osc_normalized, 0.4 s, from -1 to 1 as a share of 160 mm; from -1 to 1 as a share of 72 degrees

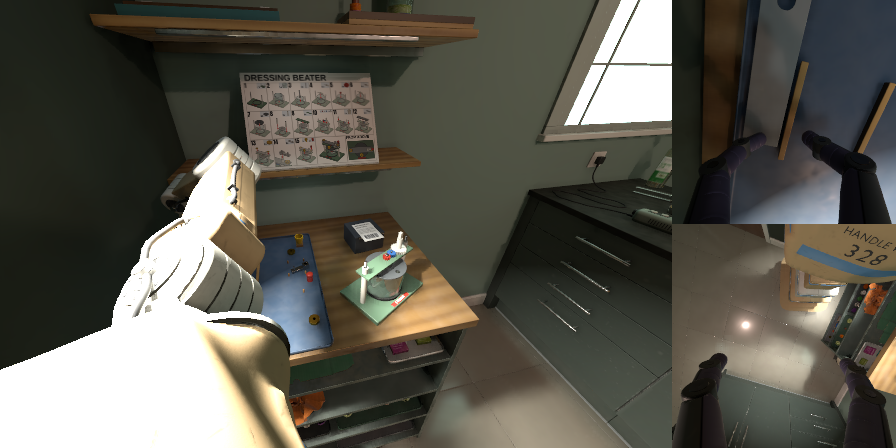R 255 -202 426, 0 0 -100, 0 100 0, 126, tips 0 -74 146, 0 74 147. L 23 736 29, 0 -1 -100, 100 -3 0, 40, tips 0 29 146, 0 -28 147. Base. Head 61 31. Camera 61 82 568, 42 75 -52, 87 -49 0

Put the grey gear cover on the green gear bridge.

[0.000, 0.000, 0.000, 0.000, 0.000, 0.000, -1.00, 0.000, 0.000, 0.000, 0.000, 0.000, 0.000, -0.002, 0.003, -0.021, 0.000, 0.000, 0.000, 0.36, 0.000, 0.000, 0.000, 0.000, 0.000, 0.000, 0.000, 0.000, 0.000, 0.000, 0.000]
